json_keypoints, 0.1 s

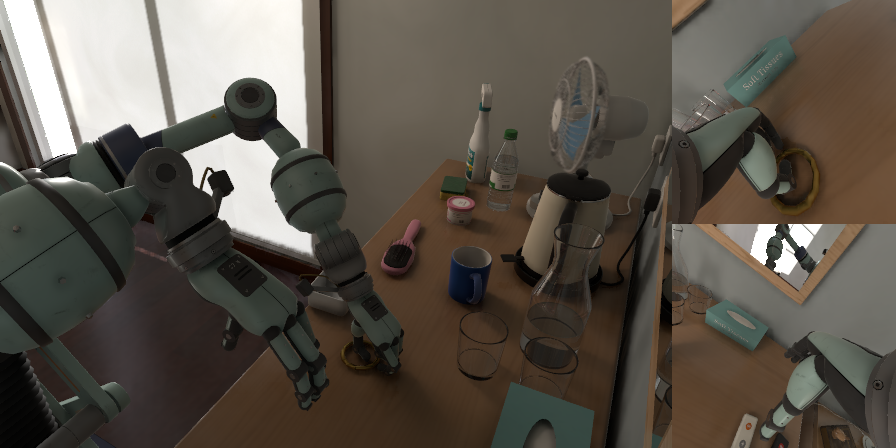R 583 83 1030, 0 0 -100, 100 0 0, 96, tips 15 -12 123, 21 106 124, 4 106 125, -13 107 122. L 571 375 746, 1 1 -100, -96 27 0, 10, tips 17 -29 106, 18 -65 108, 6 -43 74, -10 -40 66. Camera 845 -227 1445, -43 74 -52, 87 50 -1
{"right": {"points": [583.3, 83.2, 1150.2, 525.3, 83.1, 1030.2, 641.3, 83.0, 1030.2], "thumb": [14.9, -12.0, 123.1], "index": [21.1, 105.6, 124.2], "middle": [3.9, 106.3, 125.3], "ring": [-12.6, 106.7, 121.6]}, "left": {"points": [570.1, 373.7, 865.9, 556.9, 379.5, 745.9, 585.5, 371.4, 746.0], "thumb": [17.4, -29.3, 106.1], "index": [17.5, -64.8, 107.5], "middle": [6.3, -43.3, 74.1], "ring": [-9.7, -40.4, 66.2]}}

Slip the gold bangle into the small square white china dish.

{"right": {"points": [583.4, 83.1, 1150.2, 525.4, 83.0, 1030.2, 641.4, 83.0, 1030.2]}, "left": {"points": [570.3, 373.8, 865.9, 560.4, 378.6, 745.8, 582.3, 372.4, 745.9], "thumb": [17.4, -34.3, 106.1], "index": [17.5, -59.8, 107.5], "middle": [6.3, -43.4, 74.6], "ring": [-9.7, -40.6, 66.1]}}
